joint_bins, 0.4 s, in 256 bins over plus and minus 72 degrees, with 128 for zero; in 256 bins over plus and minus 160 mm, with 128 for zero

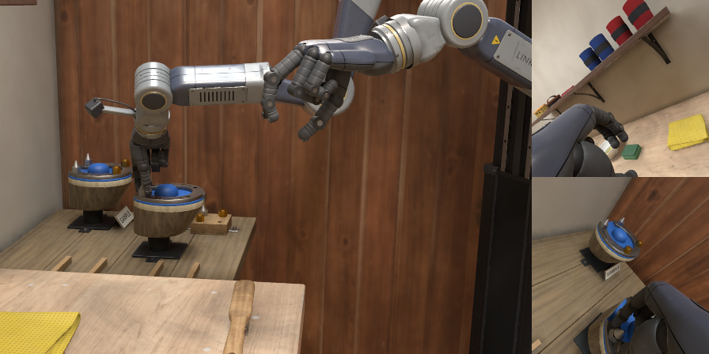R joints -2 28 23 61 -48 -83 86, 485 -408 144, 0 0 -100, -19 -98 0, 3, tips 4 35 123, 19 60 126, 6 45 63, -10 43 56, -22 42 51. L joints -13 -14 10 130 5 -49 -1, 452 169 361, 50 -7 -87, -86 7 -50, 36, tips 15 -21 125, 24 -72 125, 6 -72 125, -10 -40 66, -21 -39 59. Torso joints 819. Base. Camera 847 976 501, -40 -89 -23, -91 41 2

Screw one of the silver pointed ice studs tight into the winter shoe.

128 128 128 128 128 128 128 45 132 121 129 126 138 128 128 128 133 128 127 131 128 127 130 128 128 128 128 128 128 128 95 128 128 128 128 128 128 128 128 128 128 128 128 128 128 128 128 128 128 128
